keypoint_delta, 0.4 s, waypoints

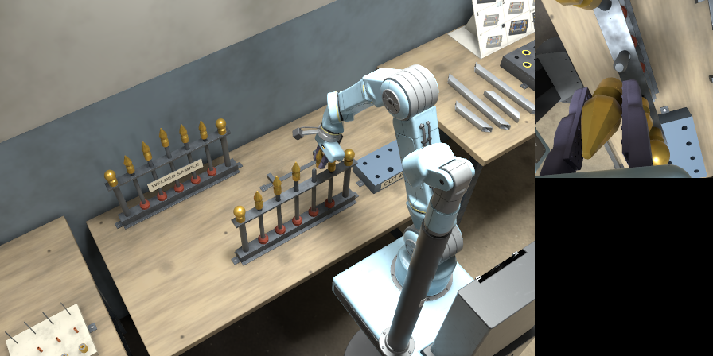R 79 1253 1043, -31 94 -13, -38 0 92, 26. Base. Camera 1562, -4 79 61, 100 6 0

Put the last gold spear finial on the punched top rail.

R489504500490501525510500477 B500500500
